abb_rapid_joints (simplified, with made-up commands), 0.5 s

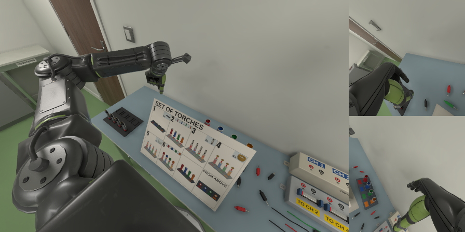R joints 112 32 -59 82 -91 101 -156, 489 -129 532, -1 -1 -100, 86 50 -1, 96, tips 15 -12 123, 21 106 124, 4 106 125, -13 107 122, -28 104 102. L joints 100 73 -92 116 59 -102 95, 445 417 261, -2 1 -100, -53 -85 0, 12, tips 15 -28 124, 15 -65 125, 6 -44 74, -10 -40 66, -22 -39 60. Torso joints 470. Base. Head 38 47. Camera 86 50 618, 54 42 -73, 62 -79 0
T_ROB_R: MoveAbsJ [112.1,31.8,-58.5,82.4,-91.2,101.3,-156.2], v10, fine, tool0;
T_ROB_R: g_MoveTo 96.0;
T_ROB_R: Set_thumb [14.9,-12.0,123.1];
T_ROB_R: Set_index [21.1,105.6,124.2];
T_ROB_R: Set_middle [4.0,106.3,125.3];
T_ROB_R: Set_ring [-12.5,106.7,121.6];
T_ROB_R: Set_little [-28.1,104.4,102.2];
T_ROB_L: MoveAbsJ [100.4,73.1,-92.3,115.8,59.0,-101.9,95.0], v10, fine, tool0;
T_ROB_L: g_MoveTo 11.6;
T_ROB_L: Set_thumb [14.7,-28.0,123.9];
T_ROB_L: Set_index [15.1,-65.5,125.2];
T_ROB_L: Set_middle [6.3,-43.6,74.4];
T_ROB_L: Set_ring [-9.6,-40.0,65.9];
T_ROB_L: Set_little [-21.6,-39.2,59.6];
Set_torso [469.8];
Set_base [0.0,0.0,0.0];
Set_head [38.0,46.9];

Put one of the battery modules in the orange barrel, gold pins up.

T_ROB_R: MoveAbsJ [112.1,31.8,-58.5,82.3,-91.3,101.3,-156.3], v10, fine, tool0;
T_ROB_L: MoveAbsJ [92.3,89.7,-95.0,119.7,52.8,-97.8,103.6], v300, fine, tool0;
T_ROB_L: g_MoveTo 11.9;
T_ROB_L: Set_thumb [14.8,-27.6,123.9];
T_ROB_L: Set_index [14.8,-65.6,124.9];
T_ROB_L: Set_middle [6.4,-43.5,74.7];
T_ROB_L: Set_ring [-9.7,-40.0,65.9];
T_ROB_L: Set_little [-21.4,-39.2,59.7];
